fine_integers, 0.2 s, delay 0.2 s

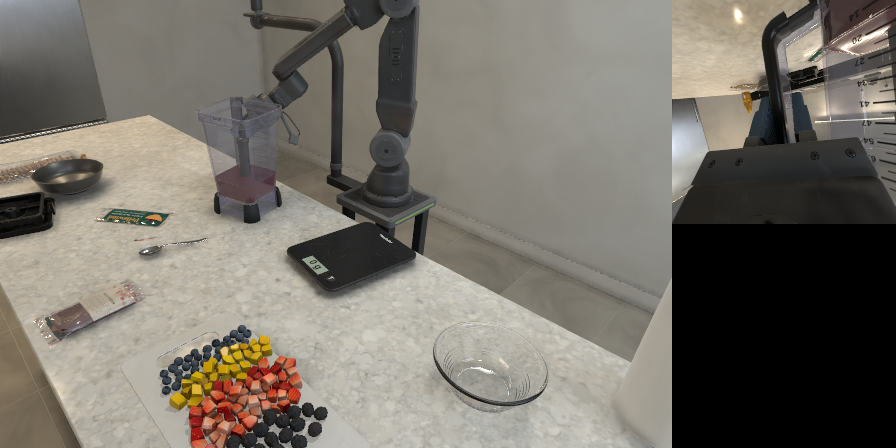R 240 -292 146, 70 -36 -61, 49 87 5, 22. Camera 831 680 526, -60 -63 -50, -73 69 1
24049,-29196,14622,5964,21612,-2180,2155

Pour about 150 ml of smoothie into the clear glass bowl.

24086,-29223,17910,5922,21616,-2164,70
